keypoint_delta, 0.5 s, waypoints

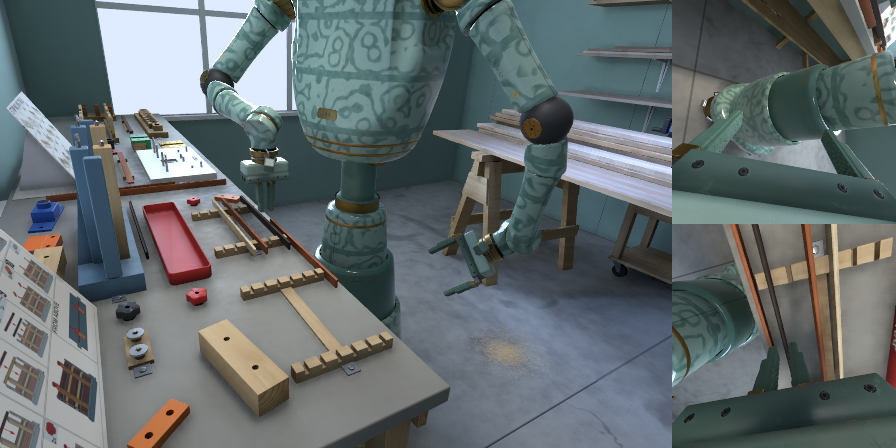R -166 388 1006, 0 100 0, -87 0 -50, 15. L 294 519 933, -75 62 24, -23 -58 78, 110. Base. Camera 1258, 2 39 92, 100 -4 0

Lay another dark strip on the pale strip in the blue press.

R499539501500500499500499499 L500500500 B500500500
